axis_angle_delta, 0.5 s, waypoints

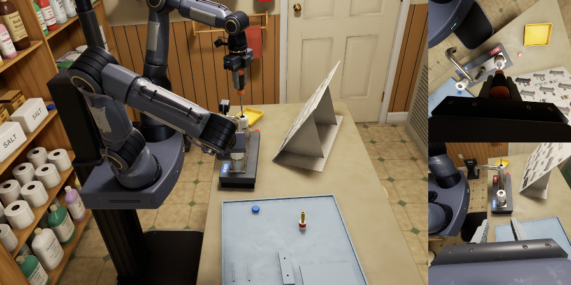R 391 -250 284, -1 71 -71, 100 1 0, 48. L 413 146 295, 0 0 -100, 63 78 0, 29. Base. Camera 488 -1055 867, -13 81 -57, 99 10 -10

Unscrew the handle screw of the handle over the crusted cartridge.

right position: 0.0 0.0 0.0; rotation: -0.71 -0.35 -0.61 0.1
left position: -0.2 -0.2 -0.4; rotation: -0.01 0.00 1.00 64.9; gripper: 0.0
base: 0.0 0.0 0.0
